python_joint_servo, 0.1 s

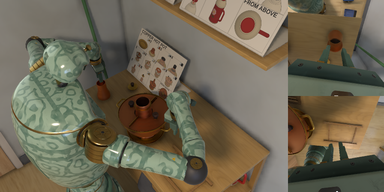R joints 78 54 -76 121 119 -116 -96, 403 -229 248, 1 0 -100, 34 -94 0, 19. L joints 28 80 -43 114 99 -91 -130, 356 421 145, 1 0 -100, 16 99 0, 36. Torso joints 371. Base. Camera -120 -834 1309, 36 60 -72, 81 -58 -7
right.servo_j([1.359, 0.946, -1.321, 2.111, 2.081, -2.026, -1.677])
right.gripper.move(0.019)
left.servo_j([0.496, 1.390, -0.749, 1.995, 1.736, -1.584, -2.268])
left.gripper.move(0.036)
torso.move(0.371)
base.move(0.000, 0.000, 0.000)

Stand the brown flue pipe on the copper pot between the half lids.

left.servo_j([0.490, 1.380, -0.754, 1.990, 1.721, -1.577, -2.260])
left.gripper.move(0.076)
